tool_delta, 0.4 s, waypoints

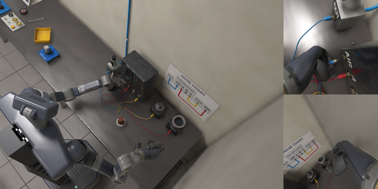R 208 1211 351, 31 50 81, 94 0 -35, 10, tips 17 29 106, 17 65 108, 7 44 74, -10 40 66, -21 39 59. L -20 1579 887, 73 68 -3, 58 -64 -50, 2, tips 18 -34 106, 19 -58 107, 6 -46 62, -11 -43 55, -23 -42 50. Base. Camera 1607, 9 88 47, 99 -10 0

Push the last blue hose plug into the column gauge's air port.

R500500500500500500501t500500500i500501500m500500500r500500500l500500500 L509499504499498505498t501490495i501509495m500501501r501500501l500500500 B500500500
